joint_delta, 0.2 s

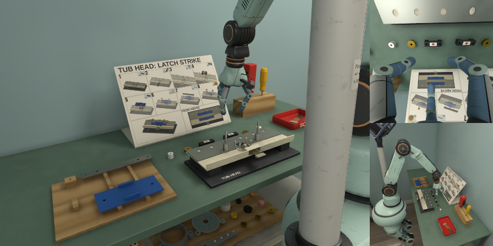R joints 5 15 119 2 31 -64, 442 -35 122, 16 -1 -99, 52 85 8, 74, tips 0 -45 147, 39 22 146, -39 22 146. Torso joints 305. Base. Camera -234 500 422, 82 -43 -39, -48 -88 -4

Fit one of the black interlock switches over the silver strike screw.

R494538520510443484501t500500500i500500500m500500500 B500500500
